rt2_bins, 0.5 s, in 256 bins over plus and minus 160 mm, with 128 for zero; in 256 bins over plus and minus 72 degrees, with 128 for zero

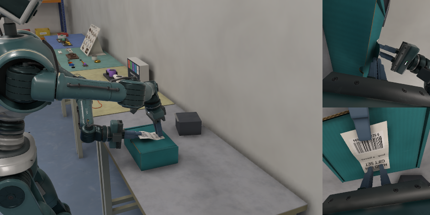R 545 -1 93, 19 0 -98, 1 100 0, 19. L 453 1 99, 98 -15 -15, 15 0 99, 0. Base. Camera 72 -1180 706, 35 86 -36, 92 -38 -1

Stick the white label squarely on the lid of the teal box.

0 129 127 125 127 129 128 211 128 128 128 128 128 128 220 128 128 128
